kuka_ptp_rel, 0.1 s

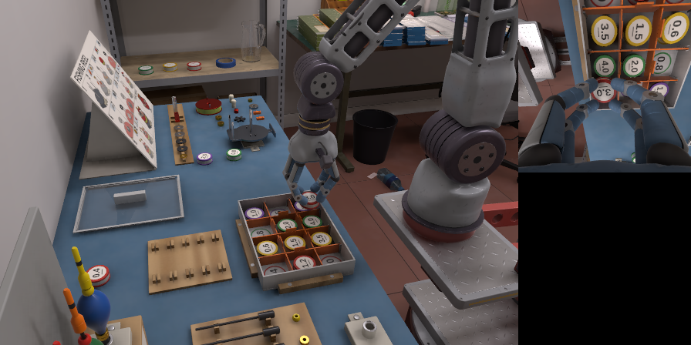R joints 6 0 140 0 40 -5, 630 -34 72, 0 0 -100, 100 -2 0, 17, tips 19 -17 147, 18 17 147, -18 14 146, -18 -17 147. Torso joints 262. Camera 903 634 583, -20 -82 -54, -97 24 0

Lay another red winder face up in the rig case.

PTP_REL {A1 -2.86, A2 -0.07, A3 0.10, A4 -0.30, A5 -0.08, A6 -6.24}
GRIP(2.1)
